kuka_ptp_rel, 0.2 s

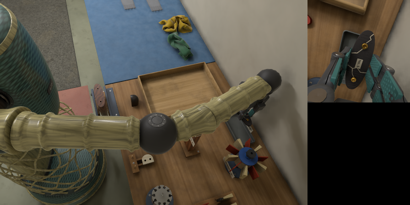R joints 93 7 75 42 103 82 -72, 1007 -15 102, 0 0 -100, 96 28 0, 40. Torso joints 643. Base. Camera 549 -521 983, 5 53 -85, 100 -2 5

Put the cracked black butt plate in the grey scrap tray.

PTP_REL {A1 0.07, A2 0.11, A3 0.00, A4 0.26, A5 -0.01, A6 -0.03, A7 0.14}
GRIP(31.8)
